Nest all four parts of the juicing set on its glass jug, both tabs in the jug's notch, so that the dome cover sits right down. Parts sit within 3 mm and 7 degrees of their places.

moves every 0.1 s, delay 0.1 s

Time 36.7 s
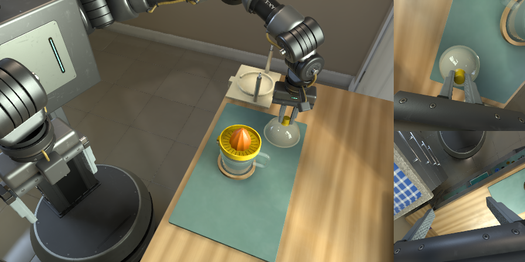C549 R441616314500600500563500577110e378521312 L566672406500600500403500523021e522582446

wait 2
L500483500
L500464500
L500451500
L498447500
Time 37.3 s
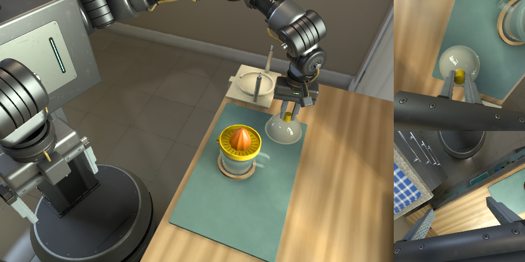C549 R442616314500600500563500577110e378521312 L566665406500600499403500523020e521578446

L498447499
L496448497
L488453491
L479457484e485469492
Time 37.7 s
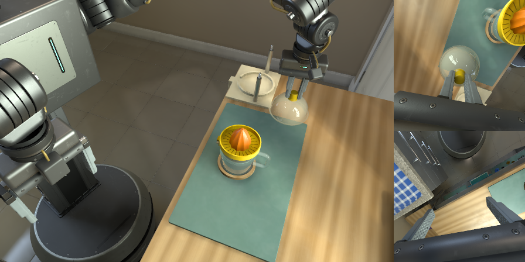C549 R441616314500600500563500577110e378521312 L565643406500600499403500523020e517566445

L469467478e484468495
L461476473e486474497
L458487470e488481497
L458494470e489484495
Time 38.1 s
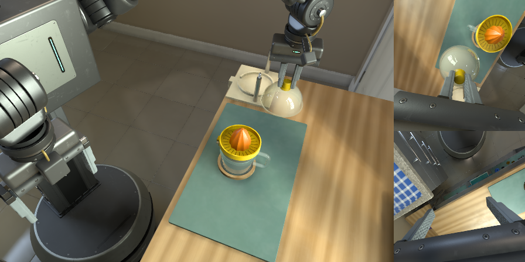C549 R441616314500600500563500577110e378521312 L553629397501600500403501523020e511554443

L458499470
L457502470
L462504473
L469505478
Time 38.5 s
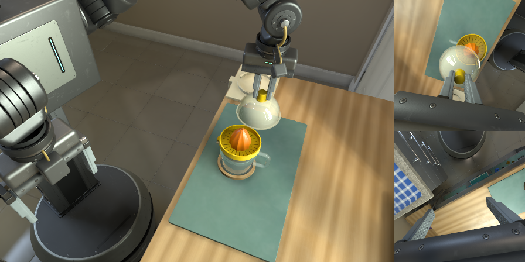C549 R441616314500600500563500577110e378521312 L536628384501600500403501523020e508549440

L483503487
L494501496
hold
hold
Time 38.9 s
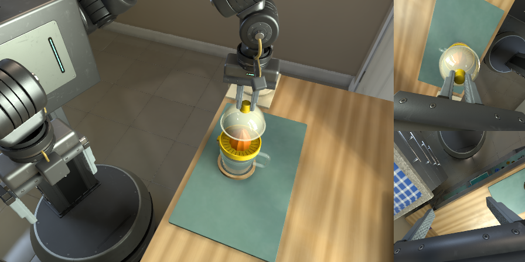C549 R441616314500600500563500577110e378521312 L528629378500600500403500523020e507550437

L500506500
L500514499
L501522500
L501526500
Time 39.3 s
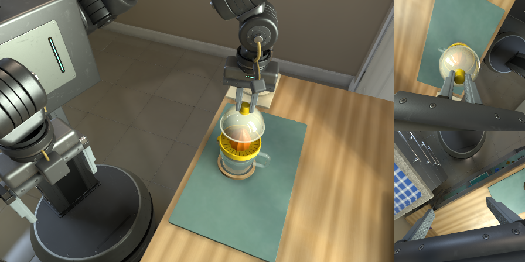C549 R441616314500600500563500577110e378521312 L527632378500600500403500523020e508551437

L500526501
L499522500
L499516500
L499510500
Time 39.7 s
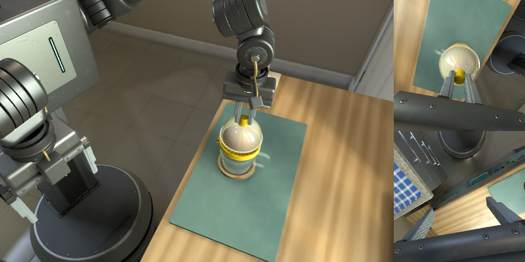C549 R442616314500600500563500577110e378521312 L528642378500600500403500523020e512557437

L500505500
hold
hold
L500500500500500500515
hold
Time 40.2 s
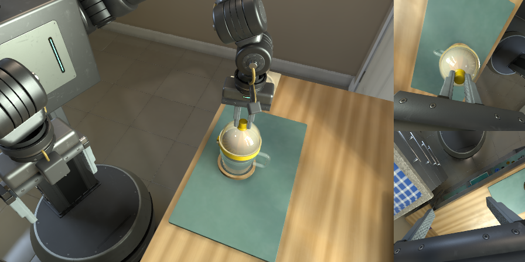C549 R441616314500600500563500577110e378521312 L528645378500600500403500523020e513559437

hold
hold
hold
hold
L500483504500500500529
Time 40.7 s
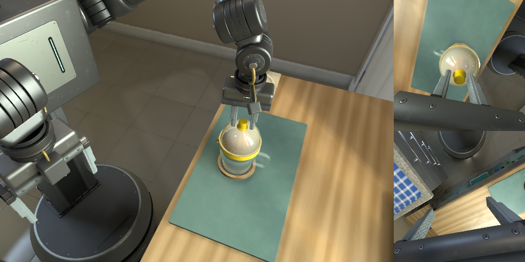C549 R441616314500600500563500577110e378521312 L528645378500600500403500523035e513559437

L501467511
L503464527e491478527
L504472541
L505481546
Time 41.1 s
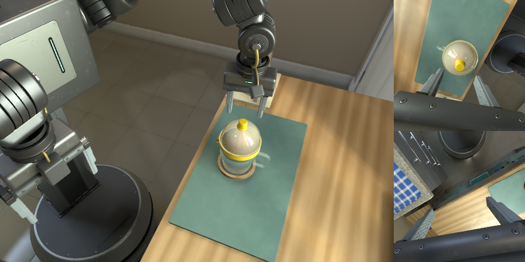C549 R441616313500600500563500577110e378521312 L528635383500600499403501523064e510553442

L505488539
L504495524
L501498508
hold
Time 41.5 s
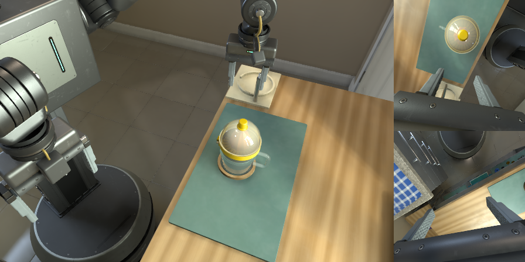C549 R442616314500600500563500577110e378521312 L530629399500600499403500523064e509551457

hold
hold
hold
hold
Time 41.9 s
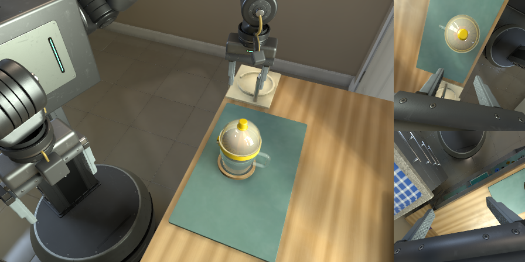C549 R441616314500600500563500577110e378521312 L530629399500600500403500523064e509550457

hold
hold
hold
hold
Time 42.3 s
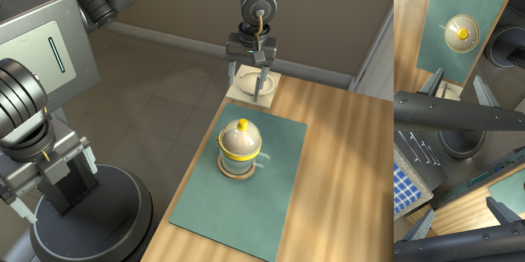C549 R441616314500600500563500577110e378521312 L530629399500600500403500523064e509550457

hold
hold
hold
hold
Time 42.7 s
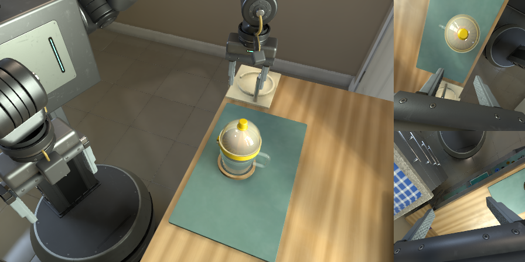C549 R442616314500600500563500577110e378521312 L530629399500600500403500523064e509550457

hold
hold
hold
hold
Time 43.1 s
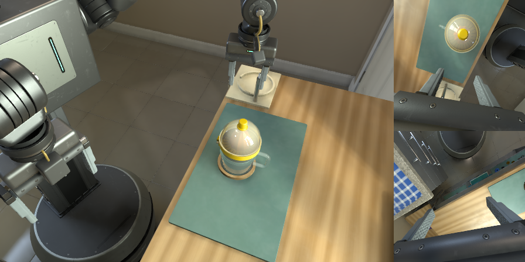C549 R441616314500600500563500577110e378521312 L530629399500600500403500523064e509550457

done
